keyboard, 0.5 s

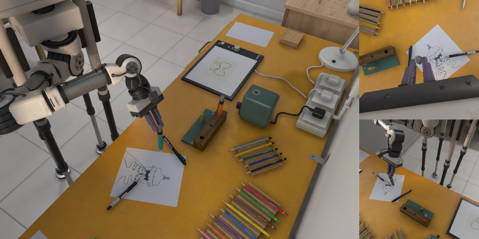R -65 771 652, 36 89 -29, -62 0 -78, 16. Base. Camera 1825, 1 75 66, 100 -1 0

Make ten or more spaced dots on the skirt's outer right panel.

> d100 f1 w52 q12 x10
